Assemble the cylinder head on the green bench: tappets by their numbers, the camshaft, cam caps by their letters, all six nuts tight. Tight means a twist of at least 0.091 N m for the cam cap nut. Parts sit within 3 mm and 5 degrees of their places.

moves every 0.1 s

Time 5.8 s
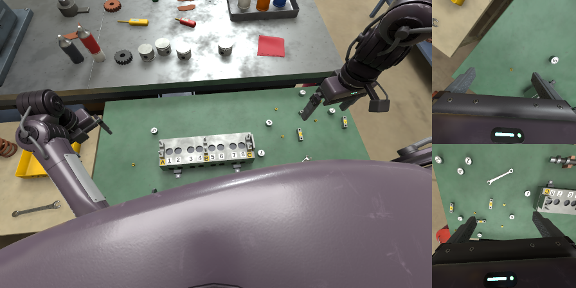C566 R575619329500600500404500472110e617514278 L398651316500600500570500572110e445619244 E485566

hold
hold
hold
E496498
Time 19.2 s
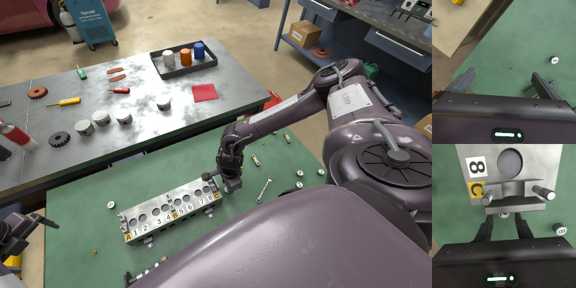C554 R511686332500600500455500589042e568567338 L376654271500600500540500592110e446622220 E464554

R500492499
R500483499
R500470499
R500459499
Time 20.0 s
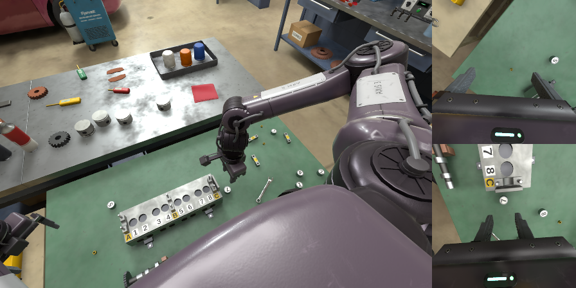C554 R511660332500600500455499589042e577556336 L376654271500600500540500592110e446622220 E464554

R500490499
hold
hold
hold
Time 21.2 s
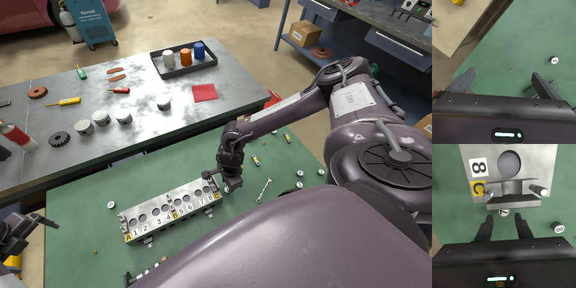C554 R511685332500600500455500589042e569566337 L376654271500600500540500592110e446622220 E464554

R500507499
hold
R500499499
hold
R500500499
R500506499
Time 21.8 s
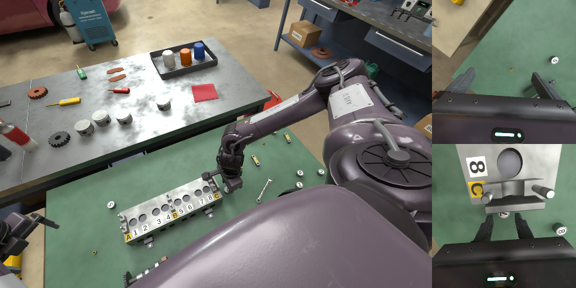C554 R511686332500600500455500589042e568567337 L376654271500600500540500592110e446622220 E464554

R501513499
R501516499
R501515499
R500508499
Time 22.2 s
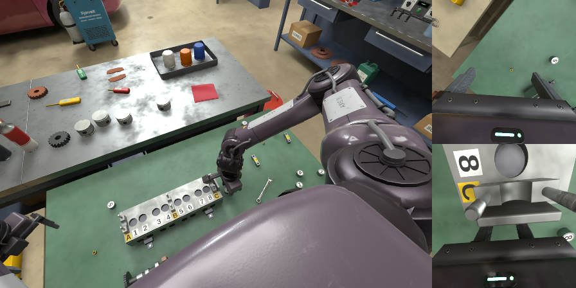C554 R512693332500600500455500589042e565570337 L376654271500600500540500592110e446622220 E464554

hold
hold
R500499499500500500460
R500499499500500500460
R500499499501500500460
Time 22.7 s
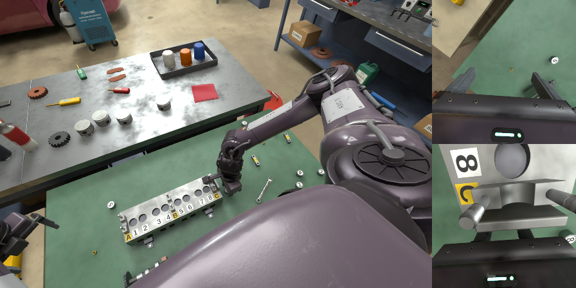C554 R512693332500600500455500589039e565571337 L376654271500600500540500592110e446622220 E464554

hold
R501500499500500500468
hold
hold
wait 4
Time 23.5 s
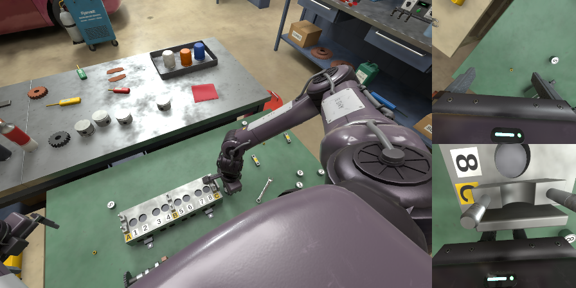C554 R512693332500600500455500589026e565571337 L376654271500600500540500592110e446622220 E464554

R500491499
R500480499
R500465499e509482501
R500452499
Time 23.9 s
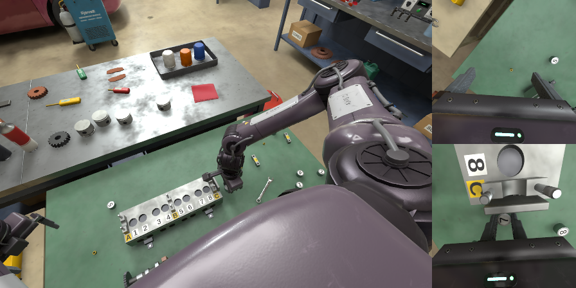C554 R512685332499600500455499589026e569566337 L376654271500600500540500592110e446622220 E464554

R500446499
R498446498
R491450496
R481456493
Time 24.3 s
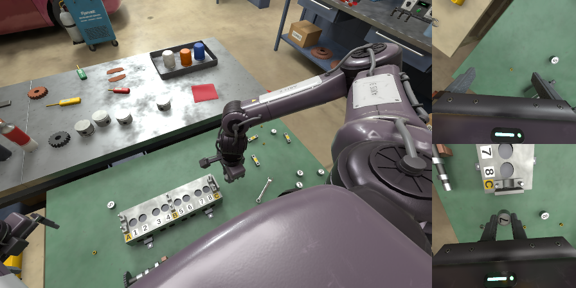C554 R511664332499600500455499589026e576557336 L376654271500600500540500592110e445622220 E464554

R467469489
R455484485e454497518
R452498484
R455510484
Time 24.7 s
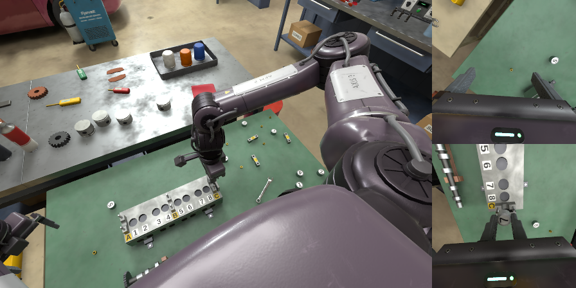C554 R493654326500600500455500589026e559556342 L376655271500600500540500592110e446622220 E464554

R467526487
R481537492
R493533496
R499522499
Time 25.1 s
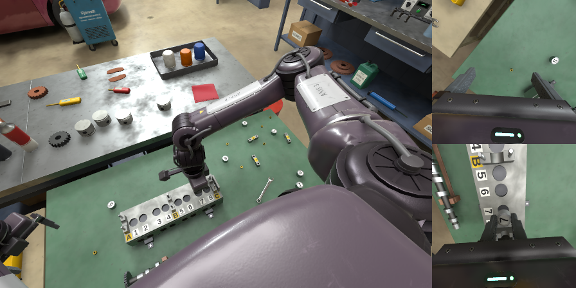C554 R483667322500600500455500589026e545564342 L376655271500600500540500592110e446622220 E464554

R501511500
hold
hold
R501499499
hold
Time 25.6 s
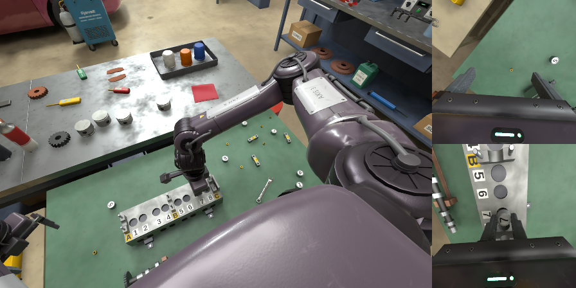C554 R483670322500600500455500589026e545566342 L376655271500600500540500592110e446622220 E464554

hold
R501499500
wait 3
R502503498
R502508497
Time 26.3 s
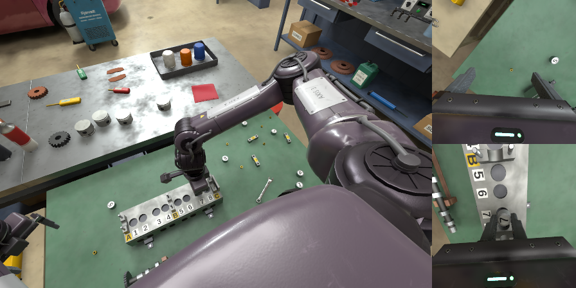C554 R483671322500600500455500589026e545566342 L376654271500600500540500592110e446622220 E464554

R502510498
R501510498
R500509499
R500508499
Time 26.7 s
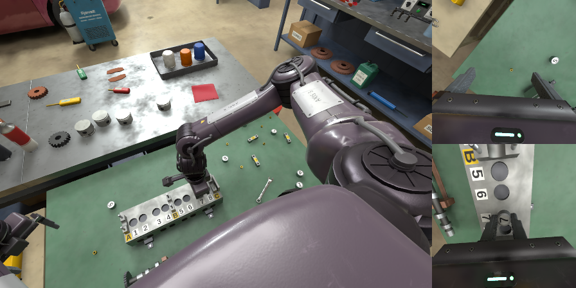C554 R483676322500600500455500589026e544568341 L376654271500600500540500592110e446622220 E464554

R500505499
hold
hold
R501500499500500500514
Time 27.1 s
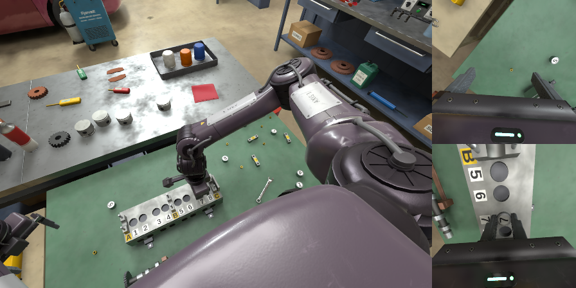C554 R483677322500600500455500589026e544569341 L376655271500600500540500592110e446622220 E464554

hold
hold
hold
R500498500
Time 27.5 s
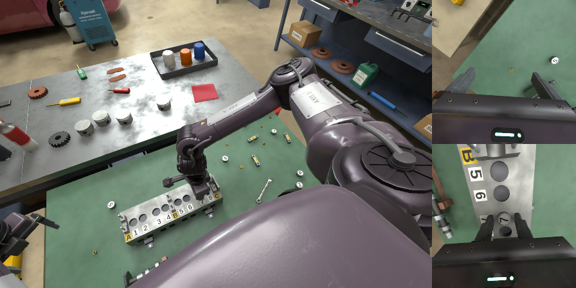C554 R483677322500600500455500589040e544569341 L376654271500600500540500592110e446622220 E464554

R501491501
R503482504
R508471512
R514464522500500500503
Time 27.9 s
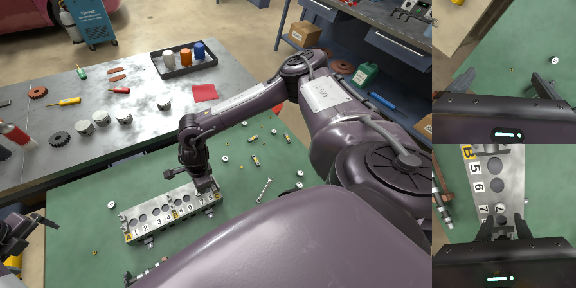C554 R486667326499600500455500589040e548565342 L376655271500600500540500592110e446622220 E464554

R520466531
R523475537
R525491541e521487497
R526507543
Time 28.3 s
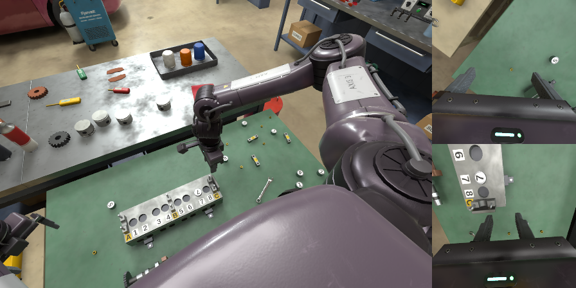C554 R496660344500600500455500589043e560556342 L376654271500600500540500592110e446622220 E464554

R524519542
R523527538
R523531536
R522532534
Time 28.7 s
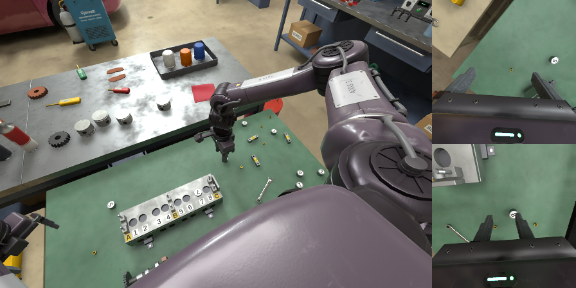C554 R506672361500600499455500589043e563559340 L376654271500600500540500592110e446622220 E464554

R518530529
R513527521
R506523511
R502518503
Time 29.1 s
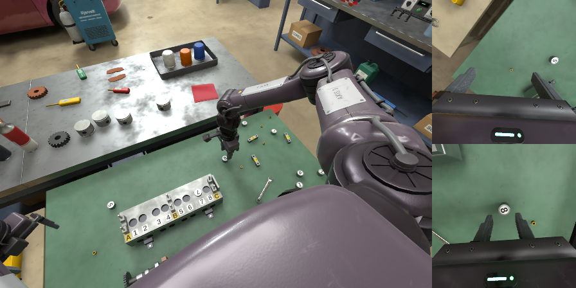C554 R510684369500600499455500589043e560565340 L376654271500600500540500592110e446622220 E464554

R500510499
hold
hold
hold
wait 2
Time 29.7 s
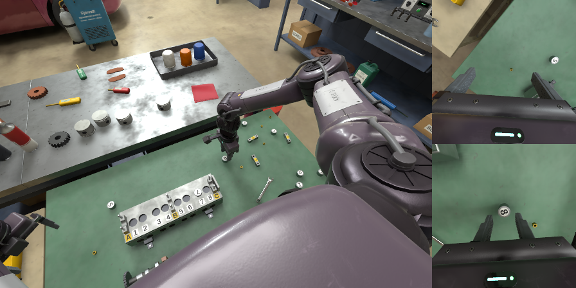C554 R510686369500600500455500589043e558566340 L376654271500600500540500592110e446622220 E464554

hold
R499498498
hold
hold
hold
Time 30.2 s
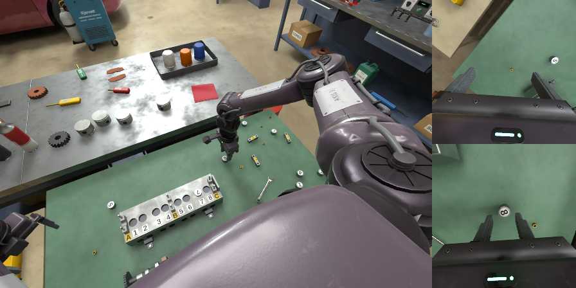C554 R510686369500600500455500589043e558566340 L376654271500600500540500592110e446622220 E464554

R499507499
R498514499
R499516499
R500514499
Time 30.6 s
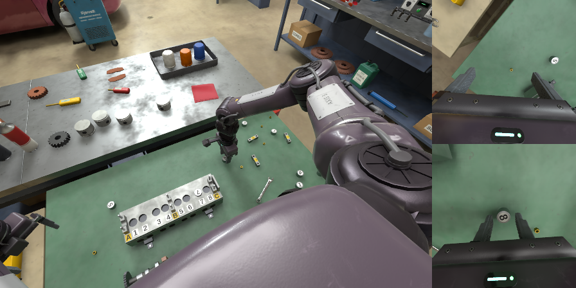C554 R510692370500600500455500589043e556569340 L376654271500600500540500592110e446622220 E464554

R500508499
hold
hold
R500498499500500500460
R500498499500500500460
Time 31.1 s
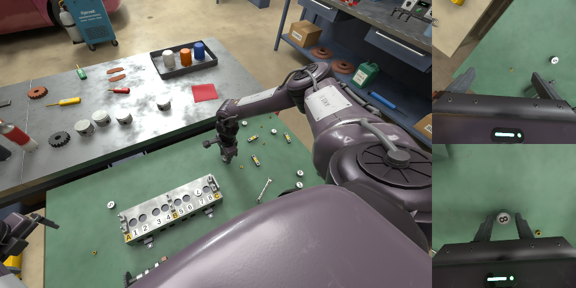C554 R510693370500600500455500589043e554571340 L376654271500600500540500592110e446622220 E464554

R499499499500500500460
hold
R500499498501500500460
hold
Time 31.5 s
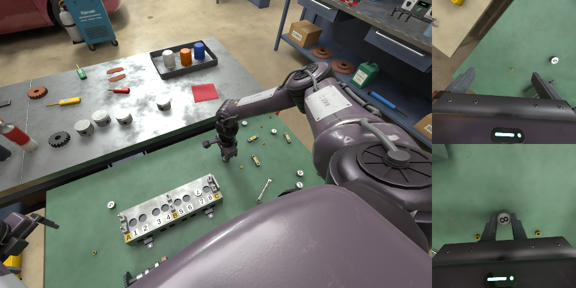C554 R510693369500600500455500589026e555571340 L376654271500600500540500592110e446622220 E464554

hold
hold
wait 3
R500490498
R499480496
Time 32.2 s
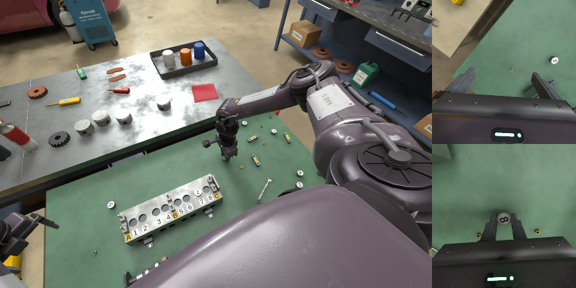C554 R509690369499600501455499589026e556570340 L376654271500600500540500592110e446622220 E464554

R495469487
R490461477
R487457470
R486457467499500499500
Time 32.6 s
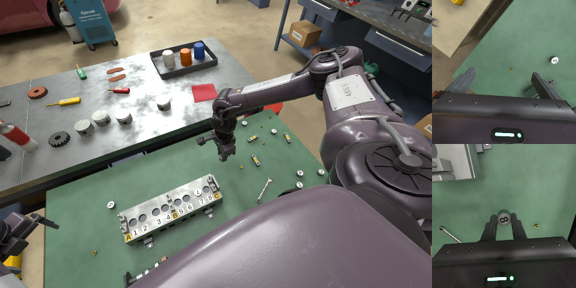C554 R506676361499600501455499589026e563562340 L376654271500600500540500592110e446622220 E464554

R485459466e504484501
R484460465e500483502
R484461464e498487502
R484467462
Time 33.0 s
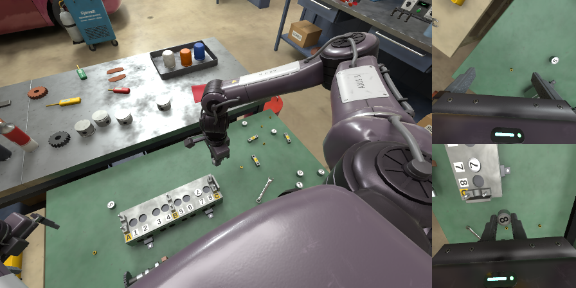C554 R498656343500600500455500589026e565555340 L376654271500600500540500592110e446622220 E464554

R482483459
R481501458
R485515465
R489522476
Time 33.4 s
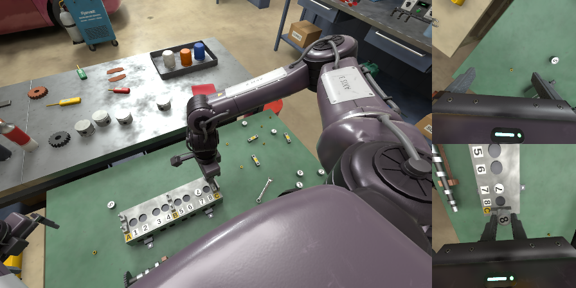C554 R492657329501600500455500589026e557557342 L376654271500600500540500592110e446622220 E464554

R495522487
R499518495
R501510499
R501503499
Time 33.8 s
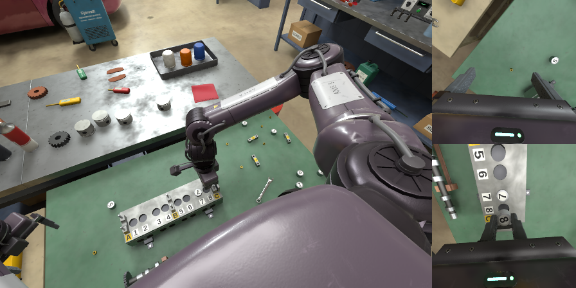C554 R491665325500600500455500589026e554562342 L376654271500600500540500592110e446622220 E464554

hold
hold
R500505499
R501511499
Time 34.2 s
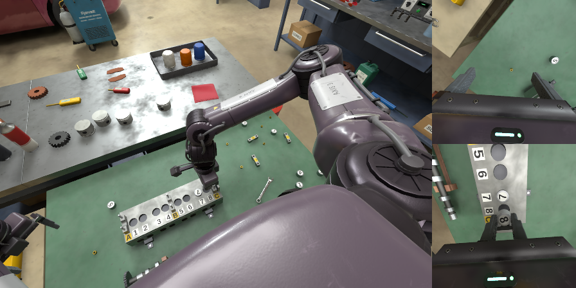C554 R491667325501600500455501589026e554562342 L376654271500600500540500592110e446622220 E464554

R501516499
R500518500
R500515499
R500511499
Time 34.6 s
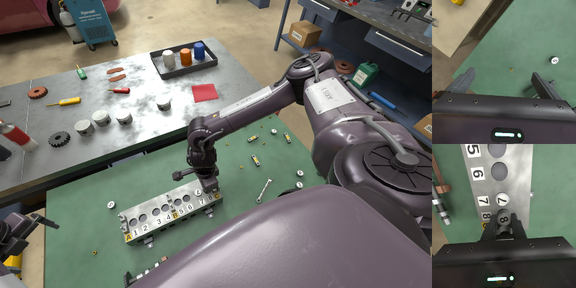C554 R491674325500600500455501589026e552566341 L376654271500600500540500592110e446622220 E464554

R500509499
R501508499
hold
hold
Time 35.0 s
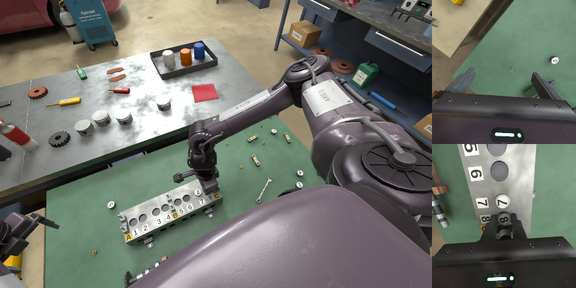C554 R491677325500600500455500589026e551567341 L376654271500600500540500592110e446622220 E464554

hold
hold
R500500500501500500514
hold
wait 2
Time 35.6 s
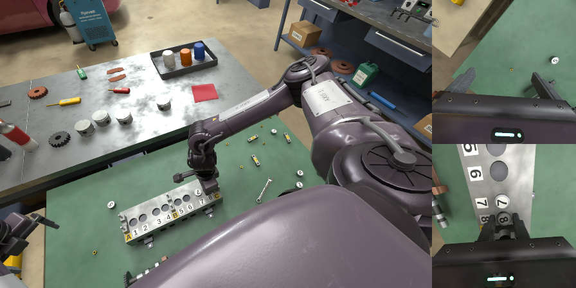C554 R491677326500600500455500589033e551567341 L376654271500600500540500592110e446622220 E464554

hold
hold
R500495498
R500487498
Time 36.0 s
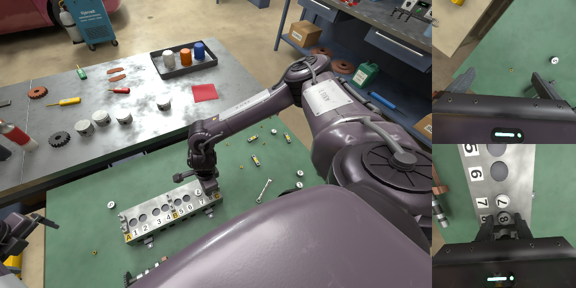C554 R491675325500600501455500589040e551567341 L376654271500600500540500592110e446622220 E464554

R502474500500501501500e506485502
R505461501500502500500
R512455502500504500503
R524456504500508500500
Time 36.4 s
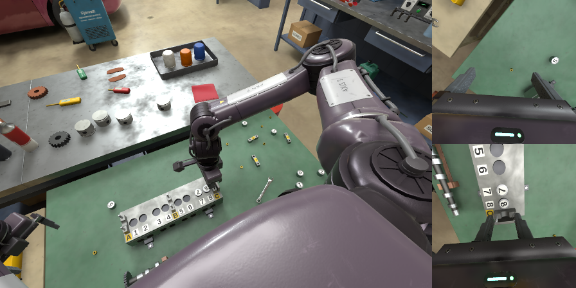C554 R495658327499600501460499591040e558559342 L376655271500600500540500592110e446622220 E464554

R535462507499513500500
R542470510499516500500
R546481511500517499500
R548493511500517499500
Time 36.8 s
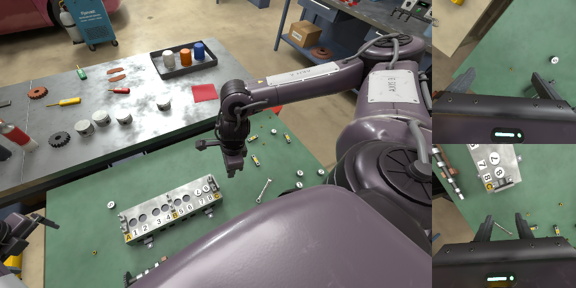C554 R513647332500600500483500599043e579553334 L376654271500600500540500592110e446622220 E464554

R548501510500518500500
R548506510500518500500
R548508511500518499500
R547509511500517499500
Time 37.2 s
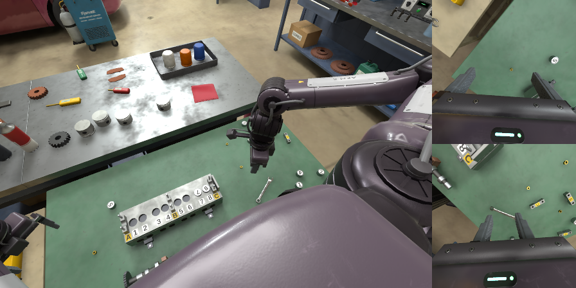C554 R534650337500600500511500599043e598552320 L376654271500600500540500592110e445622220 E464554

R547510511500517500500
R547511511501518500500
R548512510501518500500e517498472
R548512510500518500500e514500476 Le498502502
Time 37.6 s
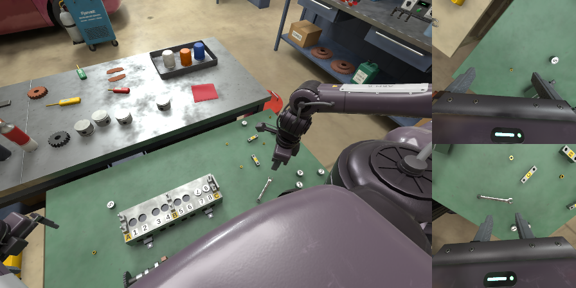C554 R556655343500600500538500593043e608550307 L376654271500600500540500592110e445622221 E464554

R548512511500518500500e511499480
R547512511500517500500e508498485
R547514511500517499500e506498490
R547514511501518499500e503499495
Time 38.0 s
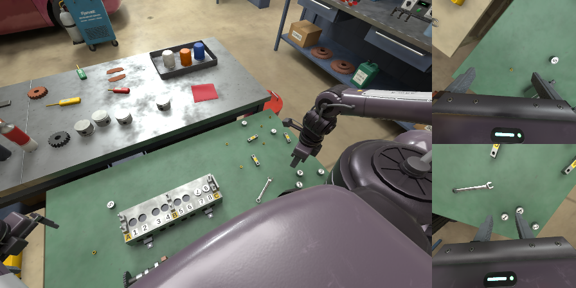C554 R574661348500600500558500581043e612550299 L376654271500600500540500592110e445622221 E464554

R543518510501517500500e500500501
R536527507500513500500e496502511
R524534505500509500500e489503523
R511538503e484503530
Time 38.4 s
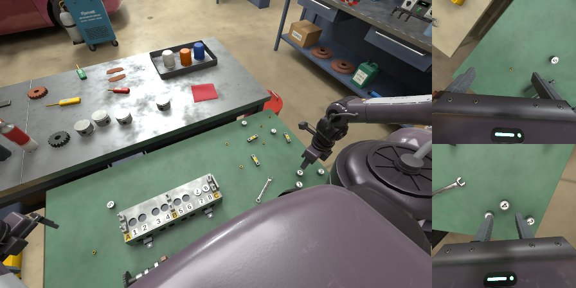C554 R591675352500600499575501566043e609550303 L375654271500600500540500592110e445622221 E464554

R503534500e484504530
R500525498e486506522
R499514498
R499505498
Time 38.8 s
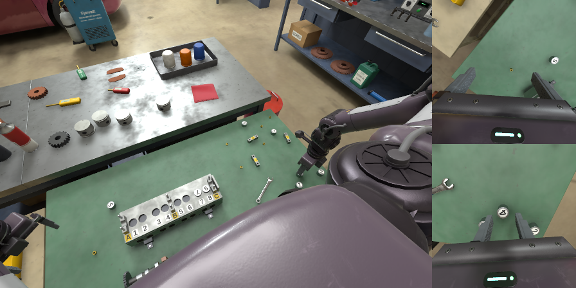C554 R591686352500600500574500567043e604553313 L376655271500600500540500592110e445622220 E464554

hold
hold
hold
R499506499
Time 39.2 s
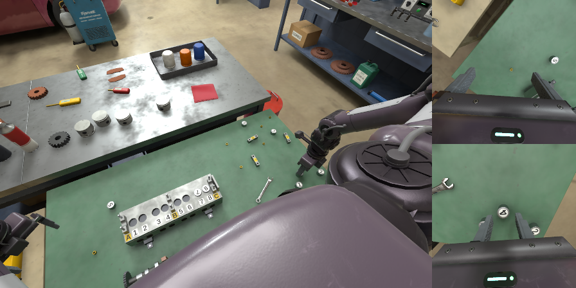C554 R591686352500600500575500567043e603553313 L376655271500600500540500592110e445622220 E464554

R499513499
R499515499
R499514499
R500508499
